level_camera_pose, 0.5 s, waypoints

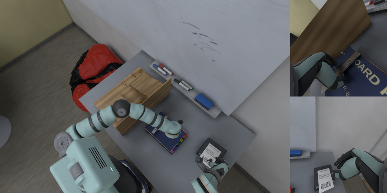R 242 838 95, -4 87 50, 100 0 7, 13, tips 12 26 104, 18 52 105, 3 52 105. L 10 1063 335, -2 100 3, 72 3 -69, 7, tips 15 -25 90, 15 -52 92, 5 -37 53. Base. Camera 1872, -7 89 45, 100 8 0
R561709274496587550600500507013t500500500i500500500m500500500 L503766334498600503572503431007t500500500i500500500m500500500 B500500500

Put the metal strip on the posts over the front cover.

L503767334497600502572504431009t500501500i500498500
